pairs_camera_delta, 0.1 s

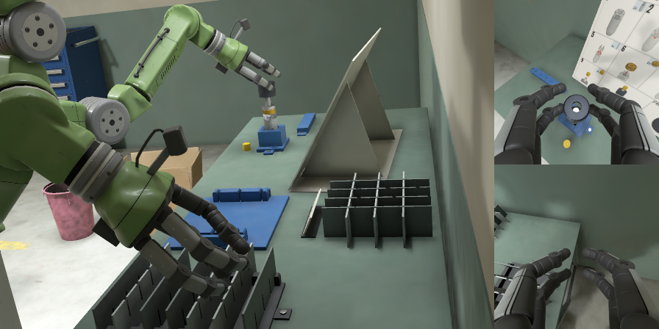R -21 105 640, 79 59 18, -2 32 -95, 17, tips 18 -16 146, 18 17 146, -18 17 146, -18 -17 146. L 52 -215 1516, 79 45 40, 32 25 -91, 32, tips 18 24 147, 18 -24 147, -18 -26 147, -18 26 147. Base. Camera 469, -12 -94 -32

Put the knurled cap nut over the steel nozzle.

R: position x=+1 y=+0 z=+0 grip=+1 thumb thumb_x=+0 thumb_y=+0 thumb_z=+0 index index_x=+0 index_y=+0 index_z=+0 middle middle_x=+0 middle_y=+0 middle_z=+0 ring ring_x=+0 ring_y=+0 ring_z=+0 | L: position x=+2 y=+18 z=+6 rotation rx=-0.1 ry=+0.0 rz=+0.2 grip=+1 thumb thumb_x=+0 thumb_y=+1 thumb_z=+0 index index_x=+0 index_y=+0 index_z=+0 middle middle_x=+0 middle_y=+32 middle_z=-13 ring ring_x=+0 ring_y=-33 ring_z=-13 | base forward=+0 left=+0 turn_left=+0.0
